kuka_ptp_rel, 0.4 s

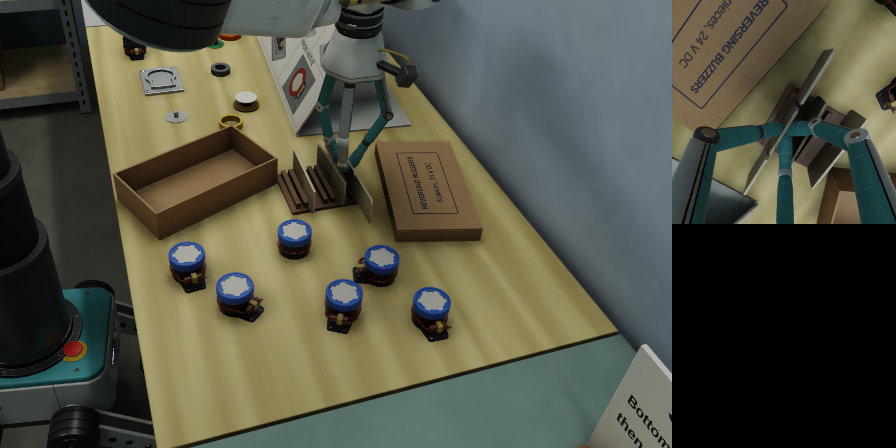R joints 70 34 -90 79 -105 76 37, 551 -117 45, 0 0 -100, -99 -17 0, 0, tips 0 -7 200, 5 4 199, -4 4 199. Torso joints 461. Base. Camera 370 -902 624, 16 74 -66, 98 -16 6

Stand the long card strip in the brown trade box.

PTP_REL {A1 2.95, A2 1.71, A3 1.25, A4 4.38, A5 1.60, A6 3.81, A7 2.89}
GRIP(4.3)
